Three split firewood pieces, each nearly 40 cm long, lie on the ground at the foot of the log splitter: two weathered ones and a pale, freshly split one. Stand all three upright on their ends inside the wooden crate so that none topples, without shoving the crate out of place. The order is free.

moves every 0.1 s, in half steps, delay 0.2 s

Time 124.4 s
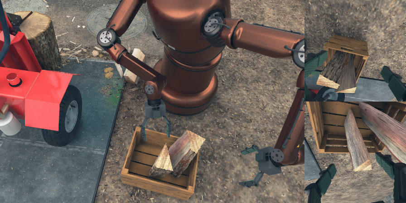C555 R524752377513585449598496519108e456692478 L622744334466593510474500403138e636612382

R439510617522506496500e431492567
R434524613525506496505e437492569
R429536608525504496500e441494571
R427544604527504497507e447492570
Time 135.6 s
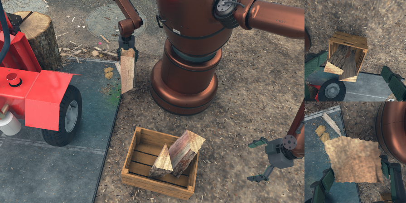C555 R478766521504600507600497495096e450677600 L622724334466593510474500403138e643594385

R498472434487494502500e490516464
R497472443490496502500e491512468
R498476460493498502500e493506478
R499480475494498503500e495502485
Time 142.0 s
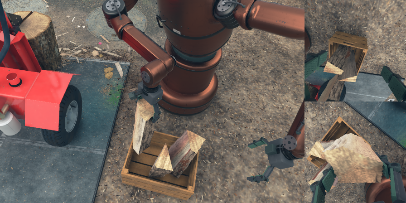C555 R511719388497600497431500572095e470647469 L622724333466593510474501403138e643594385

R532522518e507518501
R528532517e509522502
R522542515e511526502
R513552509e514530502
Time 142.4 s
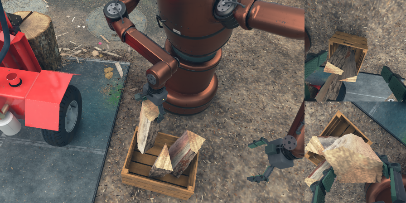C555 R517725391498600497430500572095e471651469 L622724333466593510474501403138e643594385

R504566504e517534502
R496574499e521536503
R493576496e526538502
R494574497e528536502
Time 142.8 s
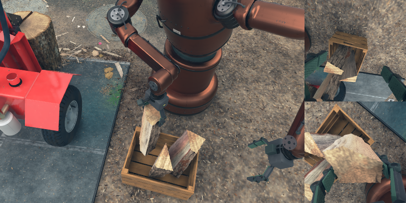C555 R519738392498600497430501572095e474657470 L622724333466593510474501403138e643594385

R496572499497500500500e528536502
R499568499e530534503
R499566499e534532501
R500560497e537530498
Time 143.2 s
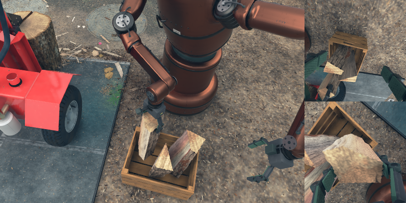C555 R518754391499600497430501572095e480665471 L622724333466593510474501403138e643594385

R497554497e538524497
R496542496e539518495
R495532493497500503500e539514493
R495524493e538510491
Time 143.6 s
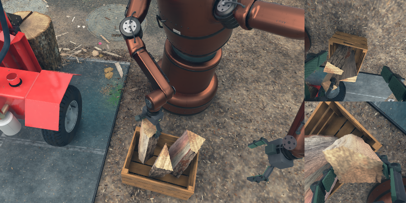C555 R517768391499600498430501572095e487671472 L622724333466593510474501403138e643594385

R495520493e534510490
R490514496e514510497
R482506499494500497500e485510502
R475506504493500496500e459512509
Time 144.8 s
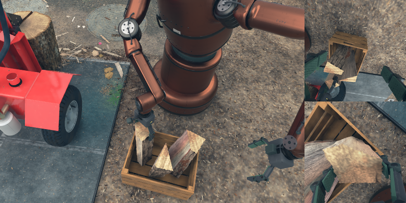C555 R509776391503600493430508571095e485675475 L622724333466593510474500403138e643594385

Re500498494
Re498500496 L501498501
Re500500497
Re501500496
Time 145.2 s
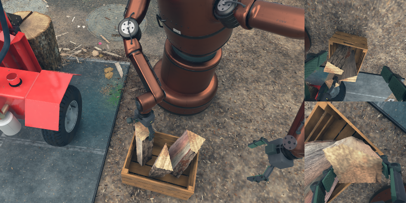C555 R509776391503600493430508571095e485675475 L622724333466593510474500403138e643594385

Re501500496
R500494503497502500500e494504497
R499496507e485506502
R498498511496504499500e475510510
R495498514494506497500e469510513
R494500516494506497500e468510514
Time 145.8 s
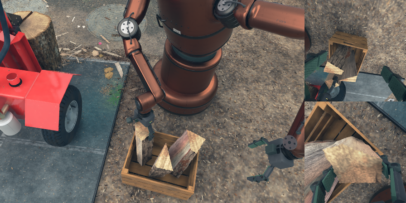C555 R509776391504600492431508572095e484675476 L622724333466593510474500403138e643594385

R495498514494506497500e472510513
R499498510e480508507
R500496506e492504500
Re497500497
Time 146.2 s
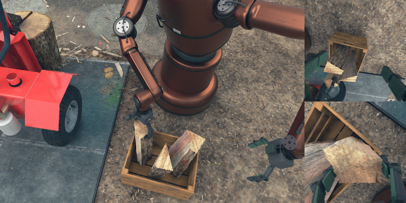C555 R508776394505599489434511574095e478677480 L622724333466593510474500403138e643594385

hold
hold
R500488500
hold
hold
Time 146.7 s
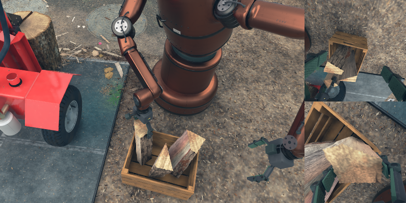C555 R508777394505599489435512575095e477677481 L622724333466593510474500403138e643594385

R500486500
R500486503499500501500
hold
hold
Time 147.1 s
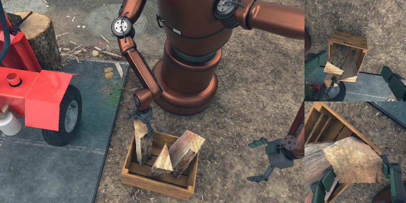C555 R508777394505599489435512575095e477677481 L622724333466593510474501403138e643594385

hold
hold
R500498497499500499527
hold
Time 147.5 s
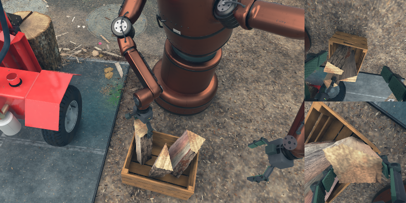C555 R508776395505599489435512575095e477677481 L622724333466593510474500403138e643594385

hold
R502504504
hold
hold
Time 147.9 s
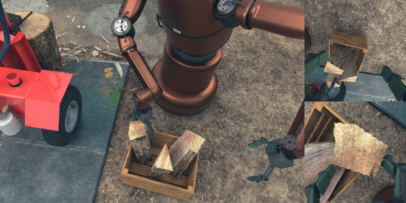C555 R508776394506599488435513575115e477677481 L622724333466593510474500403138e643594385

hold
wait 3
R500494500
R500488500
R499466501
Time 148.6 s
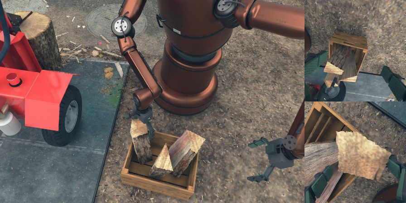C555 R508776394506599488435513575122e477677481 L622724334466593510474500403138e643594385

R499444504501500501500
R496426504
R497420506
R497414506
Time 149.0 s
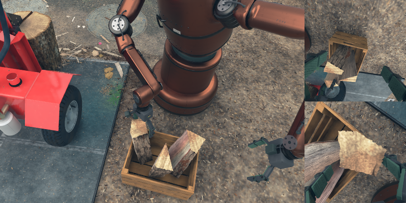C555 R508770395506599489435512575122e474676481 L622724333465593510474500403138e643594385

R500404506
R502392504
R503386506
R490382505e457440496
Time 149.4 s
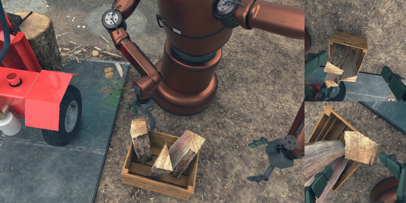C555 R508755396505599488435512575122e466670482 L622724334465593510474500403138e643594385

R469388507e451438504
R434414510
R403446514
R385476517
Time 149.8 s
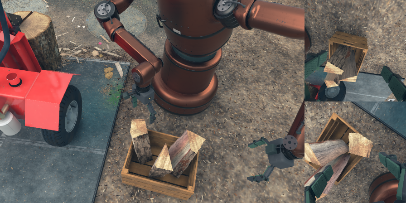C555 R505734397505599488435512575122e458660482 L622724333465593510474500403138e643594385

R383490515
R396496513
R414498511500500500500
R439498507
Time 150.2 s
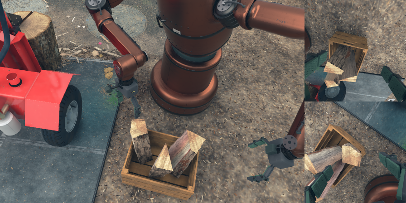C555 R486730400505599489435512575122e448655488 L622724334465593510474500403138e643594385

R462496506
R482496502
R493498502
hold
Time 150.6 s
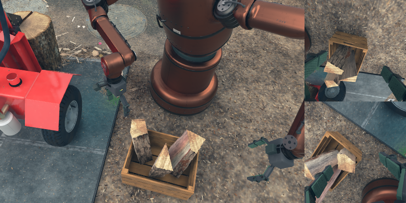C555 R475729401506599489435512575122e444653493 L622724334466593510474500403138e643594385

hold
hold
hold
hold
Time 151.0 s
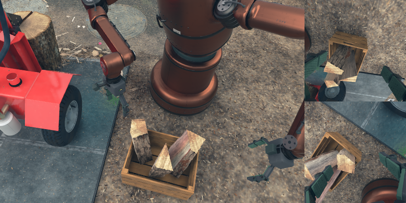C555 R474729401506599489435512575122e443653493 L622724334466593510474500403138e643594385

hold
hold
hold
hold
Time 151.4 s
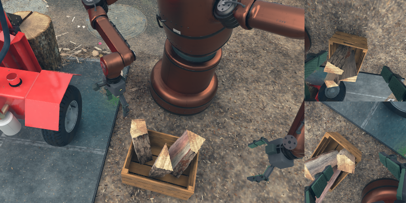C555 R474729401505599489435512575122e443653493 L622724334466593510474500403138e643594385

done
